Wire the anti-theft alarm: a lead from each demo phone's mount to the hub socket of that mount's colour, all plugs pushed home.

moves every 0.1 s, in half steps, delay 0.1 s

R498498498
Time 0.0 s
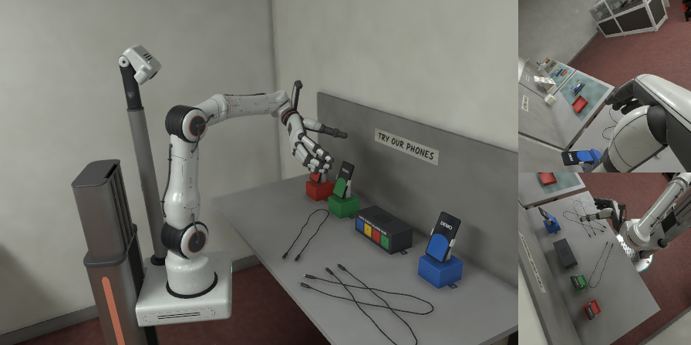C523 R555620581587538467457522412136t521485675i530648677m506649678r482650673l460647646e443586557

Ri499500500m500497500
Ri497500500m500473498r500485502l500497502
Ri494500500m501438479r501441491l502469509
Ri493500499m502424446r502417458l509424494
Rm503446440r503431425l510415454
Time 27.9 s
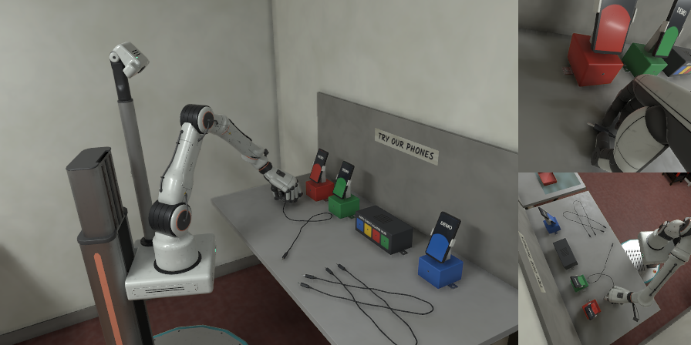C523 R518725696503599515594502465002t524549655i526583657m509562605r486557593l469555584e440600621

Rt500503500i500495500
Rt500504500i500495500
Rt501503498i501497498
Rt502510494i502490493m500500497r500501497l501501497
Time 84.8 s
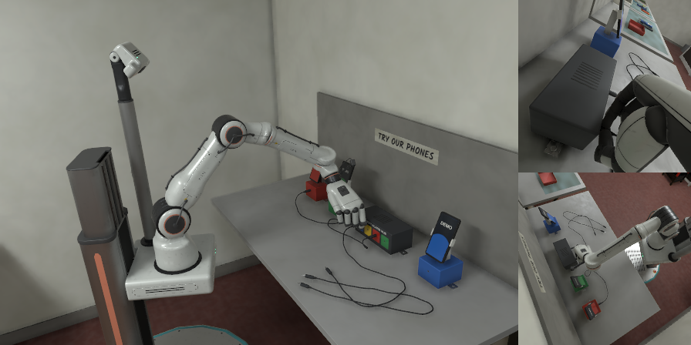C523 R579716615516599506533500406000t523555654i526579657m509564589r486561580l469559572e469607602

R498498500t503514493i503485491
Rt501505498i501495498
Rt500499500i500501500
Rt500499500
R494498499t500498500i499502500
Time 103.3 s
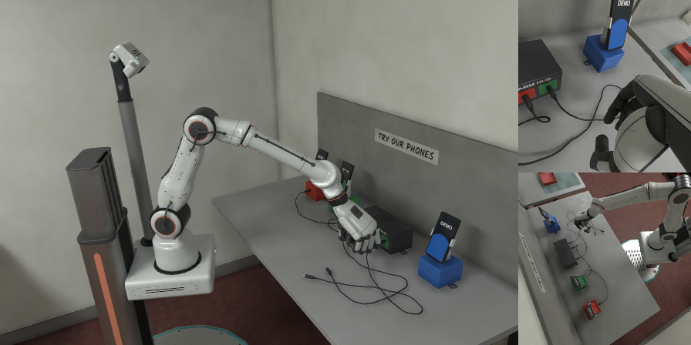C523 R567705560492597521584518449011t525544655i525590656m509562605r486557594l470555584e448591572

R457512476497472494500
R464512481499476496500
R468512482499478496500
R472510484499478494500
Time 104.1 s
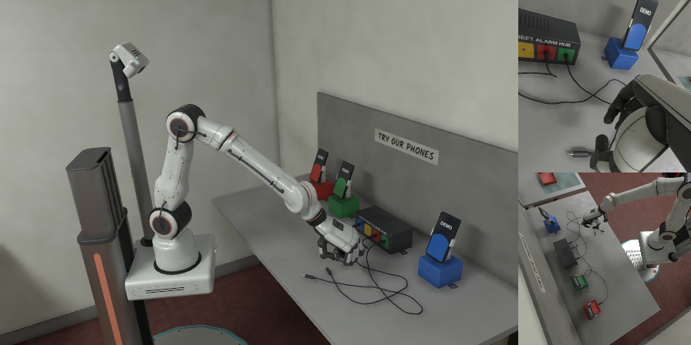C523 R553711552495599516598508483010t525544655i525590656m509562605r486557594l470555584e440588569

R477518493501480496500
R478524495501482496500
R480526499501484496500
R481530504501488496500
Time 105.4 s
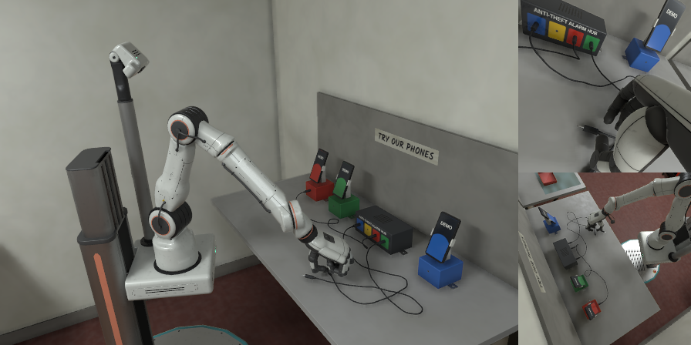C523 R547720553497599515600503501010t525544655i525590656m509562605r486557594l470555584e442589566

R499502510500504500500
R499504510500504498500
R499506508500504498500
R499506508500504500500
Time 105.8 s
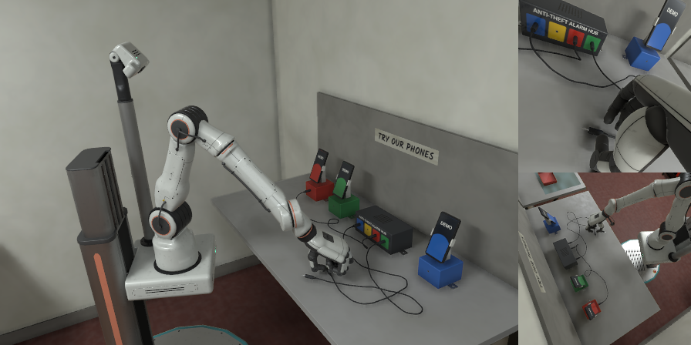C523 R547721555498599515600502498010t525544655i525590656m509562605r486557594l470555584e442589567

R497506508
R497508504
R498510500
R498510500
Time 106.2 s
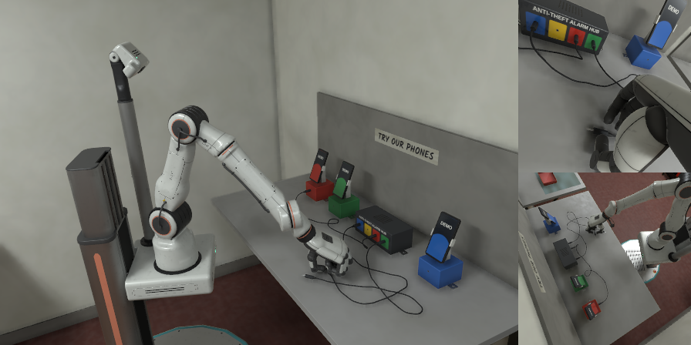C523 R547723557498599515600503497010t525544655i525590656m509562605r486557594l470555584e443590567

R498510500
R498510500
R498498500
hold
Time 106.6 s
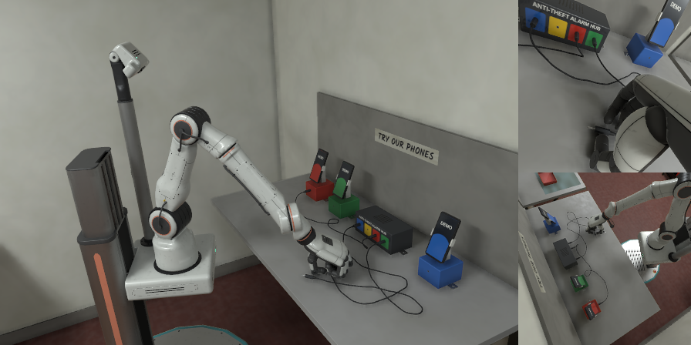C523 R547725557498599515600502497010t525544654i525590656m509562605r486557594l470555584e444590567

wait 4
Rt500501500i500499500
Rt499504500i500495500
hold
Rt500504500i501495500
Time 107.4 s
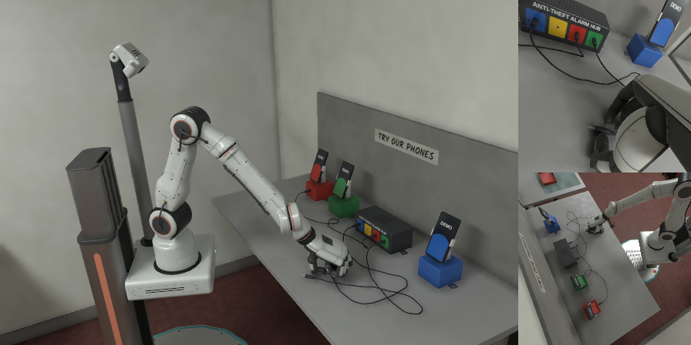C523 R547725557498599515600502497007t524547655i525587656m509562606r486557594l470555584e444590567

Ri500495500
Rt500502500i500495500
Rt500503500i500495500
Rt500503500i501495500
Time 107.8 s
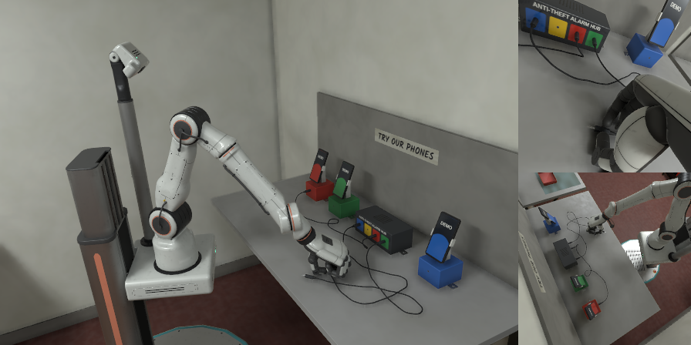C523 R547725557498599515600503497001t524550655i526582657m509562606r486557594l470555584e444590567

Rt500504500i501495500
Rt501504497i501495497m500500499r500500499l500500499
Rt502512493i502488492m500500496r500500496l500501497
Rt503519489i504482488m500499495l501501496
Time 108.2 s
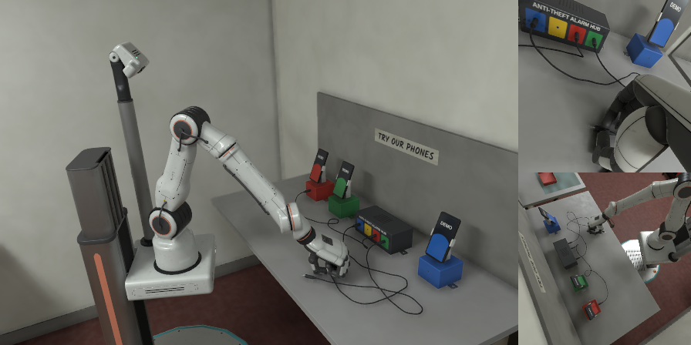C523 R547725557498599515600503497000t525552654i526579656m509562605r486557593l470555584e444590567

Rt502519490m500500495r500500496l501501496
Rt502520491i504482490m500500495r500500496l501501497
R500500500m500500495r500500496l501501497
R500502500m500500496r500501496l500501497
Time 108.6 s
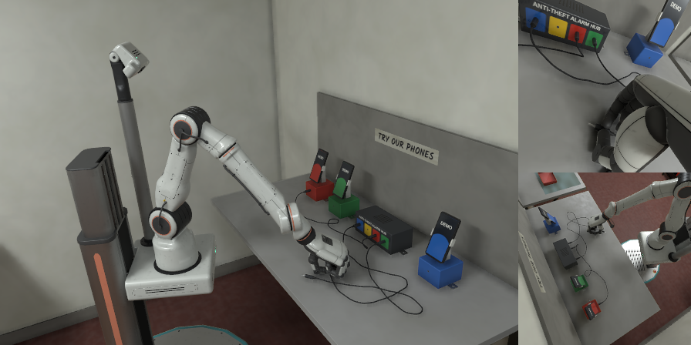C523 R547725557498599515600503497000t525553654i526578656m509562598r486557588l470557579e444590567

R498502500i504481489m500500496r500501496l500501497
Rm500500496r499501496l500501497
Rm500500496r499501496l500501497
hold
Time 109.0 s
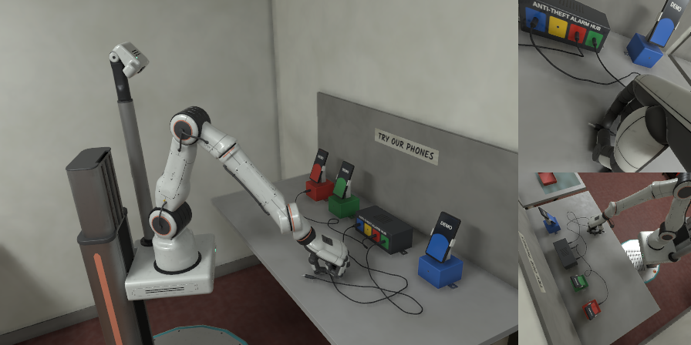C523 R547725557498599515600502497000t525554654i526578656m509562593r486558583l470558575e444590567

Rm500502498r500502498l500501498
hold
R502484498501504496500
R507460493499510490500m500501499r499502498
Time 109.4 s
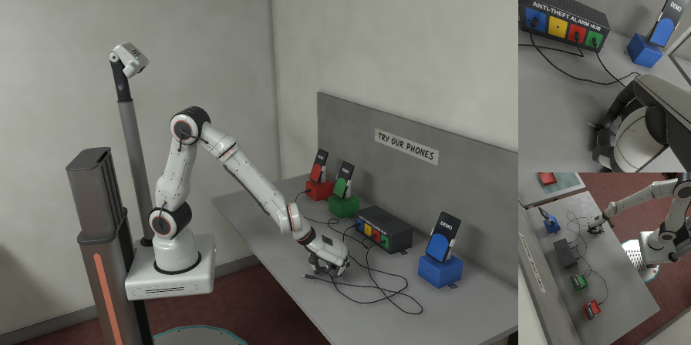C523 R547724556499599516600501496000t525554654i526578656m509563590r486560580l469560573e443590567

R520446483498522486500
R536446470498538484500
R547460464502544486500
R551474462502542488500
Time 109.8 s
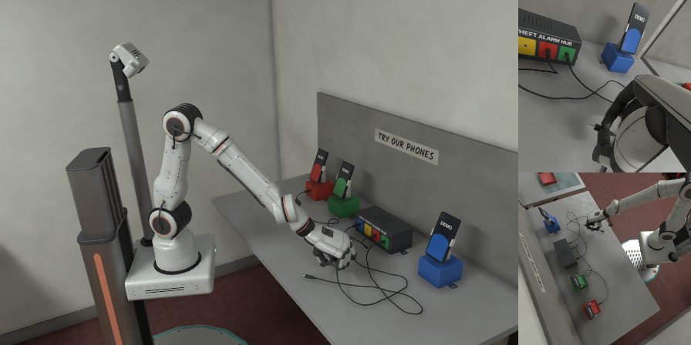C523 R556713551514598514595491472000t525554654i526578656m509564589r485561579l469560572e438588570

R558482459503544490500
R567482452503548490500
R575484447505550493500
R579488448507552495500
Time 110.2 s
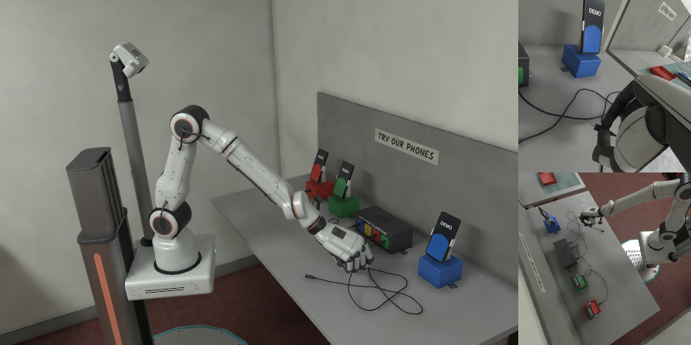C523 R568711542523597512582487444000t525554654i526578656m509564589r485561579l469560572e443589569

R581492450509552495500
R579496454511550495500
R576502460512550498500
R571508469514546498500
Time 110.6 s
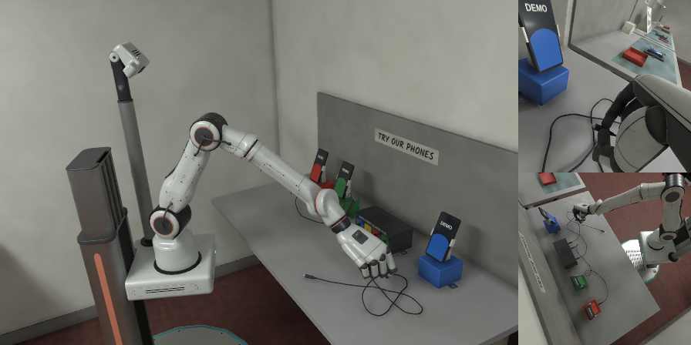C523 R588711530529595511551494414000t525554654i526578656m509564589r485561579l469560572e461598567

R563514480512538498500
R554520491508524499500
R538518501504512499500
R518508502
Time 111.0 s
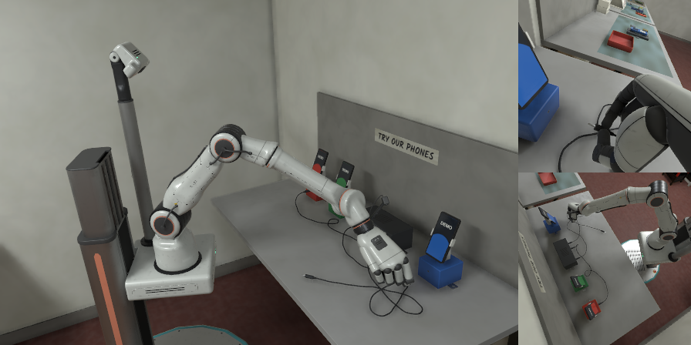C523 R600715528532594512533501406000t525554654i526578656m509564589r485561579l469560572e473607566

hold
hold
hold
hold
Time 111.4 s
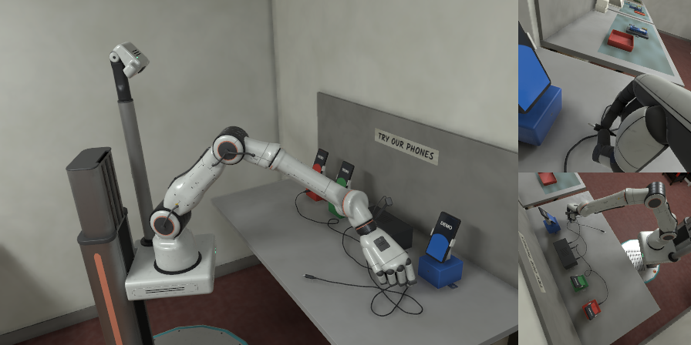C523 R600715528532594512533501406000t525554654i526578656m509564589r485561579l469560572e473608566

hold
R498498498
hold
hold
hold
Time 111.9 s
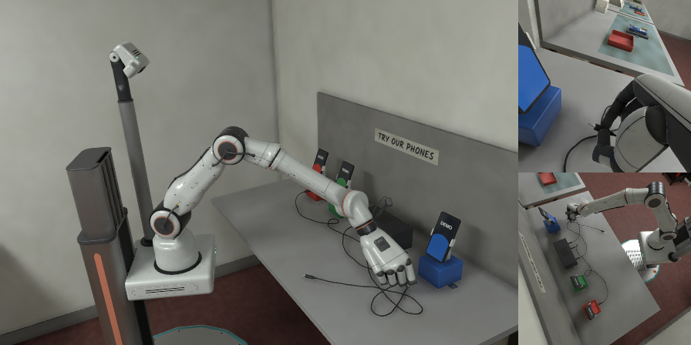C523 R600715528532594512533501406000t525554654i526578656m509564589r485561579l469560572e473608566

R511500506497500504500
R525502511497502510500
R540502517494504517500
R548500520491504523500
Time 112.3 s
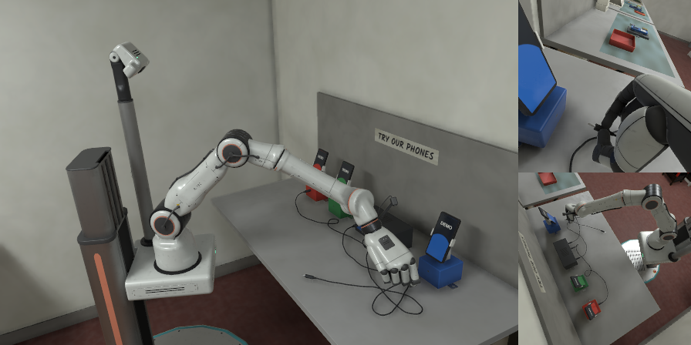C523 R604716529528596510532501405000t525554654i526578656m509564589r485561579l469560572e476610567

R547500522491502521500
R540500519494502513500
R528498514497502506500
R519498511
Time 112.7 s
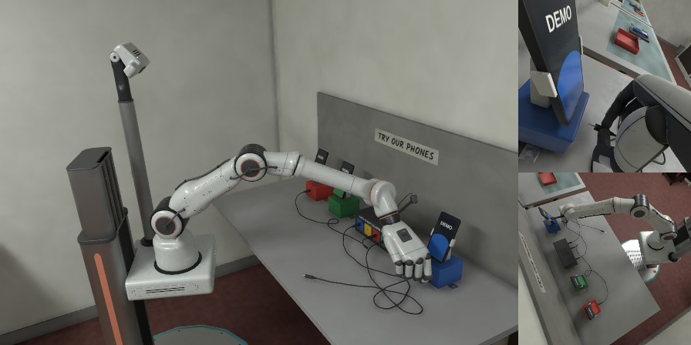C523 R613716533514599504529500404000t525554654i526578656m509564589r485561579l469560572e489626570

R509498505
hold
hold
hold
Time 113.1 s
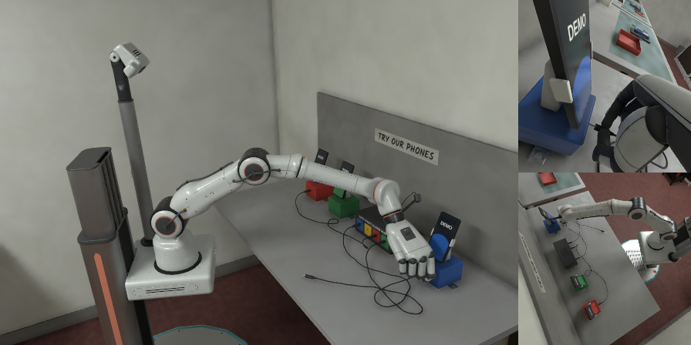C523 R615716534515599504530500404000t525554654i526578656m509564589r485561579l469560572e490628570

R500498500
R502498500
R504498503
R505498505
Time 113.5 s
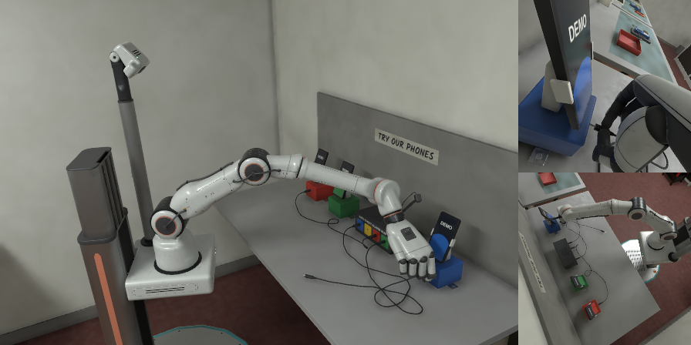C523 R615716534515599504530500404000t525554654i526578656m509564589r485561579l469560572e491629570

R505496505
R507496505
hold
hold
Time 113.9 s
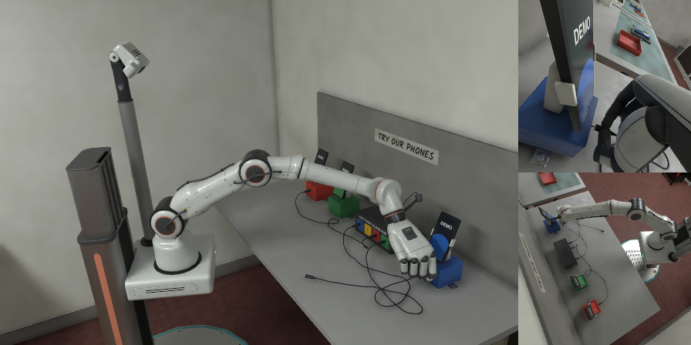C523 R616716534514599504530500404000t524554654i526578656m509564589r485561579l469560572e491630570

hold
hold
R498498502
R490496499
R490494501
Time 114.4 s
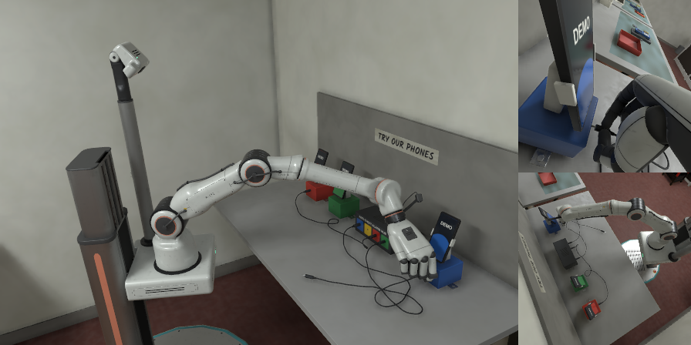C523 R616716535515599504530500405000t524554654i526578656m509564589r485561579l469560572e490628570

R494490501
R499494504
R502496502
R504498503
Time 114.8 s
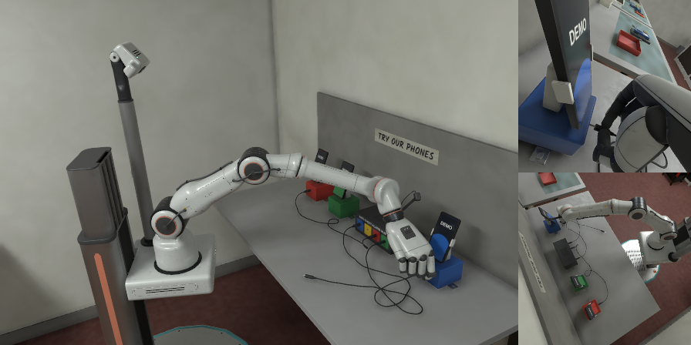C523 R615715535515599504530500405000t525554654i526578656m509564589r485561579l469560572e490628570

R506498503
hold
hold
hold
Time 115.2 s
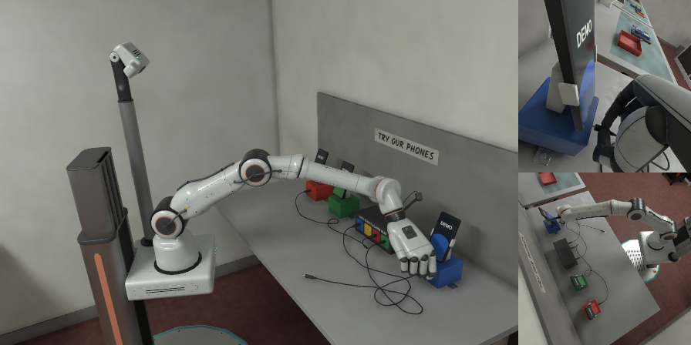C523 R616715535515599504530500404000t525554654i526578656m509564589r485561579l469560572e491629571

hold
R504496503
R507496505
R507496505
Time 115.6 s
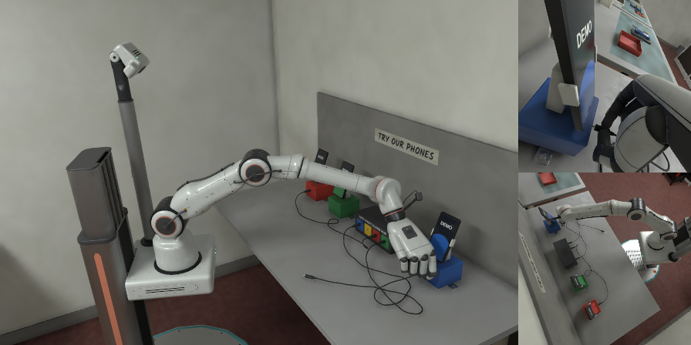C523 R617715536515599504530500404000t524554654i526578656m509564589r485561579l469560572e491630571

R507496505
R509496507
R511496508
R513496510
